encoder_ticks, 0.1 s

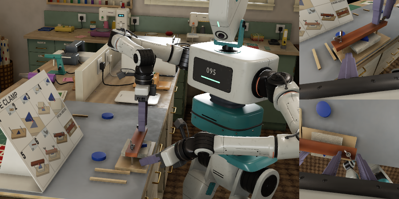R joints 107 29 -95 108 -74 89 121, 398 -85 121, 0 0 -100, -68 -73 0, 50. L joints 68 56 -81 106 -66 34 -47, 496 62 62, 24 -82 -52, -96 -28 -1, 0. Torso joints 355. Base. Camera 1239 1056 732, -57 -75 -34, -80 60 3
3266,2382,969,3279,1200,3057,3427,50,2823,2688,1123,3256,1297,2434,1518,0,355,0,0,2048

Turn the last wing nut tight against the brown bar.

3291,2368,992,3240,1232,3091,3410,54,2824,2685,1116,3251,1292,2439,1522,0,355,0,0,2048
